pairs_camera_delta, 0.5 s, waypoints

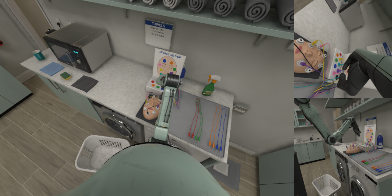R 138 -69 869, 43 33 84, -59 -60 54, 4, tips 23 40 129, 24 74 131, 8 52 90, -13 49 80. Base. Camera 871, 0 -61 -80

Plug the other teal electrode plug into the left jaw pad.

position x=+4 y=+164 z=-11 rotation rx=-12.5 ry=-23.2 rz=-4.5 grip=-1 thumb thumb_x=+0 thumb_y=+0 thumb_z=+0 index index_x=+0 index_y=+0 index_z=+0 middle middle_x=+0 middle_y=+0 middle_z=+0 ring ring_x=+0 ring_y=+0 ring_z=-1 | base forward=+0 left=+0 turn_left=+0.0
